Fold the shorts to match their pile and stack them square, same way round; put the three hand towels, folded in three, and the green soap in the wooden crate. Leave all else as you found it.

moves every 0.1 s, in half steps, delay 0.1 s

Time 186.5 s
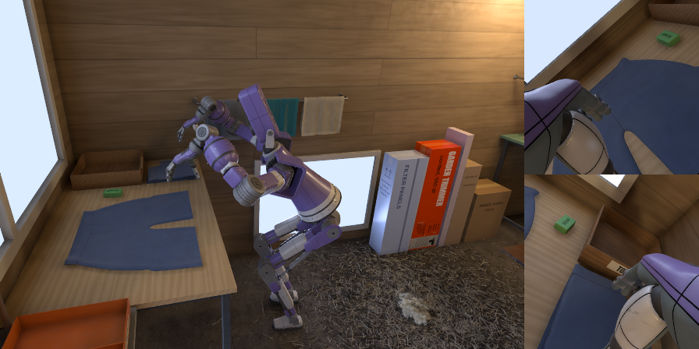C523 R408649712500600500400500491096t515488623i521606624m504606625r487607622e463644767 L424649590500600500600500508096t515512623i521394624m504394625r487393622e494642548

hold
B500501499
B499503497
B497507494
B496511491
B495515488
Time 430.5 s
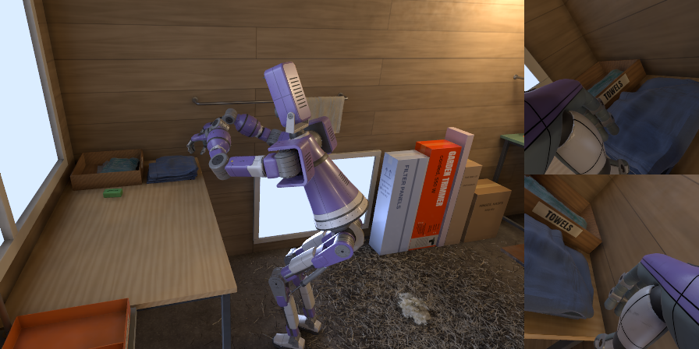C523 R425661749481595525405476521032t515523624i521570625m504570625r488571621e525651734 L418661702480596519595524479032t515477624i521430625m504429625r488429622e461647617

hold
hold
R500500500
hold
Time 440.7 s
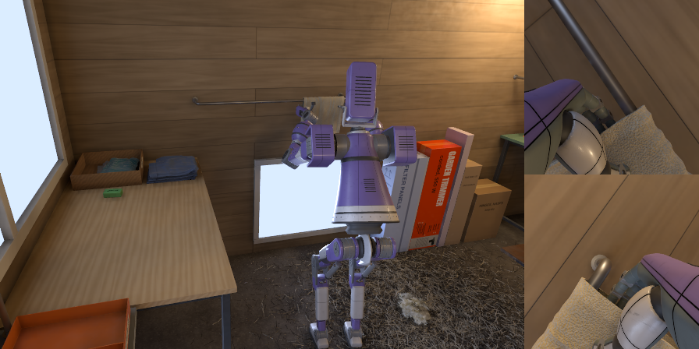C523 R631621825412500548548500588043t515518624i521576625m504576625r488577621e674661718 L576621810548500588588500452044t515482624i521424625m504423625r488423622e548668704

R481502495e500502500 L519502505
R485500496e502500499 L517500505
R492500498e502498501
R496500499 L502500501
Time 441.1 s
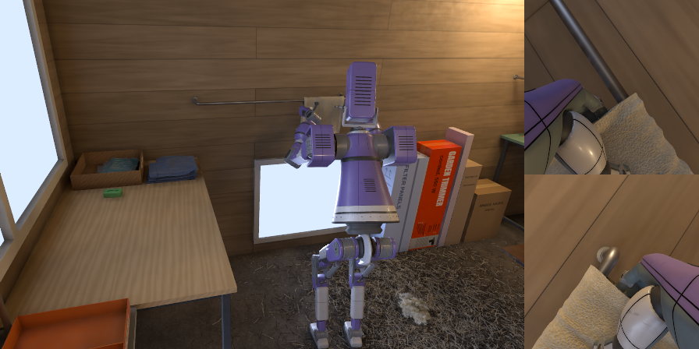C523 R627621824412500548548500588043t515518624i521576625m504576625r488577621e674661718 L580621811548500588588500452044t515482624i521424625m504423625r488423622e550668705

hold
hold
hold
hold
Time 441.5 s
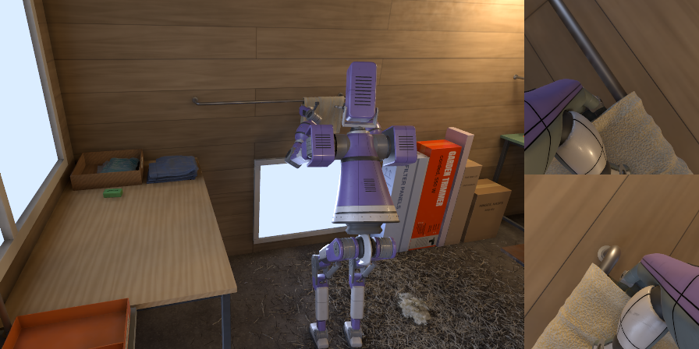C523 R627621824412500548548500588043t515518624i521576625m504576625r488577621e674661718 L580621811548500588588500452044t515482624i521424625m504423625r488423622e551668705

hold
hold
hold
hold
Rt500506500i500495500m500495500r500495500 Lt500495500i500505500m500505500r500505500
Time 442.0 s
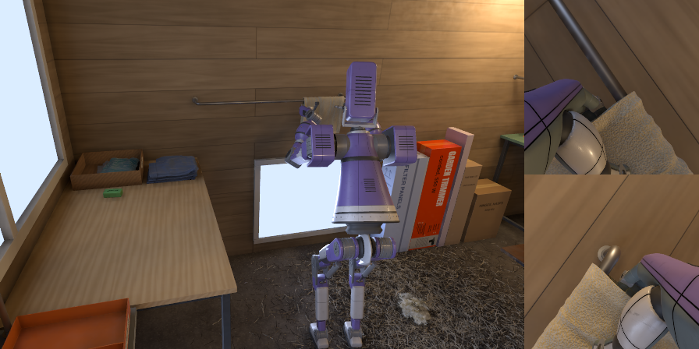C523 R627621824412500548548500588043t515518624i521576625m504576625r488577621e674661718 L580621811548500588588500452044t515482624i521424625m504423625r488423622e551668705

hold
Rt500506500i500495500m500495500 Lt500495500m500505500r500505500
Rt500505500i500494500m500495500r500496500 Lt500496500i500505500m500505500r500506500
Rt500504500i500495500m500495500r500496500 Lt500497500m500505500r500506500
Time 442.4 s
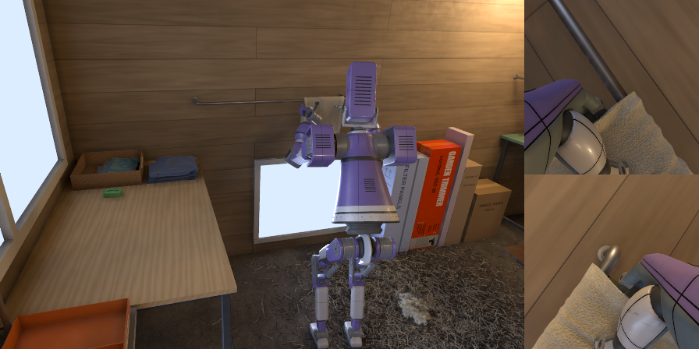C523 R627621824412500548548500588032t515524624i521571626m504571625r488572621e674661718 L580621811548500588588500452034t515477624i521429625m504429625r488429622e551668705

Rt500504500i500494500m500495500r500496500 Lt500497500i500505500m500505500r500506500
Rt500504500i500494500m500495500r500496500 Lt500496500i500505500m500505500r500506500
Rt500505500i500494500m500495500r500496500 Li500505500m500505500r500506500
Rt500504500i500494500m500495500r500496500 Lt500496500i500505500m500505500r500506500
